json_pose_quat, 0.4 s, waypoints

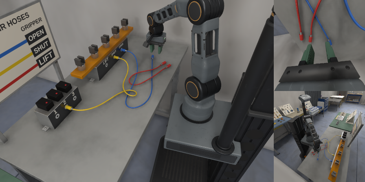R 325 -280 952, -1 -8 -100, 99 -14 0, 35. Base. Camera 122 696 1551, 24 -70 -68, -96 -29 -4
{"arm": {"position": [0.325, -0.280, 0.952], "rotation": [0.028, 0.753, 0.656, -0.030], "gripper": 0.035}, "base": [0.000, 0.000, 0.000]}

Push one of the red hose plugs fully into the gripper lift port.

{"arm": {"position": [0.281, -0.272, 0.953], "rotation": [0.023, 0.862, 0.506, -0.036]}}
